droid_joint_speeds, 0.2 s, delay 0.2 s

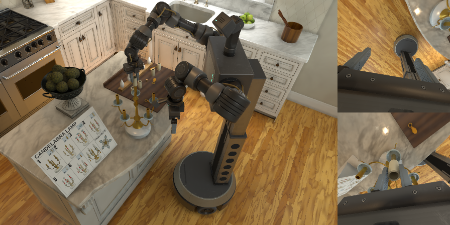R joints 119 4 -117 82 -69 32 47, 566 -77 333, 0 0 -100, -87 -49 0, 26. L joints 159 50 -131 131 -78 41 160, 360 361 441, 0 0 -100, 0 -100 0, 110. Torso joints 919. Base. Camera 444 1156 1341, -5 -69 -73, -100 4 4

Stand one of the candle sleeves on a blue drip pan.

[-0.01, 0.02, 0.00, 0.03, 0.01, -0.02, 0.01, 0.82, 0.00, 0.00, 0.00, 0.00, 0.00, 0.00, 0.00, 0.00, 0.000, 0.000, 0.000, 0.00]
